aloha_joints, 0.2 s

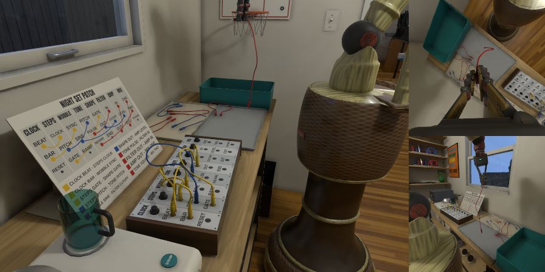R joints 9 -30 53 77 -10 78 -24, 458 -118 1295, 1 -18 -98, -28 94 -17, 8. Torso joints 287. Base. Camera 687 1012 1318, -7 -90 -42, -100 8 0
[0.164, -0.522, 0.924, 1.346, -0.176, 1.356, -0.414, 0.06, 0.287, 0.000, 0.000, 0.000]

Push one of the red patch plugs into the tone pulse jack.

[0.041, -0.524, 0.893, 1.353, -0.230, 1.371, -0.665, 0.00, 0.287, 0.000, 0.000, 0.000]
